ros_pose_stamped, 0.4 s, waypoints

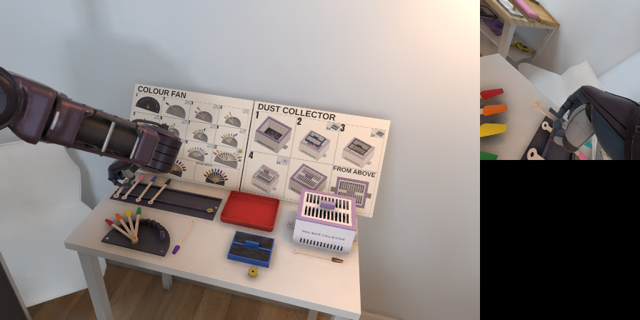R 359 -439 55, 0 0 -100, 80 59 0, 0, tips 15 29 91, 16 45 92, 5 37 55, -8 33 50, -17 32 45. Base. Camera -502 -142 722, 63 -56 -55, -64 -76 5
pose: {position: {x: 0.3589, y: -0.4392, z: 0.0555}, orientation: {x: -0.450, y: -0.893, z: 0.001, w: 0.000}}
gripper: {position: 0.0000}
thumb: {thumb_x: 0.0146, thumb_y: 0.0286, thumb_z: 0.0906}
index: {index_x: 0.0156, index_y: 0.0448, index_z: 0.0923}
middle: {middle_x: 0.0053, middle_y: 0.0365, middle_z: 0.0547}
ring: {ring_x: -0.0080, ring_y: 0.0331, ring_z: 0.0499}
little: {little_x: -0.0170, little_y: 0.0323, little_z: 0.0454}
base: {forward: 0.0000, left: 0.0000, turn_left: 0.000}

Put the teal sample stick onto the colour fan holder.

pose: {position: {x: 0.2571, y: -0.4226, z: 0.0563}, orientation: {x: -0.433, y: -0.901, z: -0.006, w: 0.004}}
thumb: {thumb_x: 0.0156, thumb_y: 0.0344, thumb_z: 0.0879}
index: {index_x: 0.0166, index_y: 0.0399, index_z: 0.0895}
middle: {middle_x: 0.0052, middle_y: 0.0365, middle_z: 0.0552}
ring: {ring_x: -0.0082, ring_y: 0.0333, ring_z: 0.0495}
little: {little_x: -0.0163, little_y: 0.0322, little_z: 0.0455}
base: {forward: 0.0000, left: 0.0001, turn_left: 0.000}
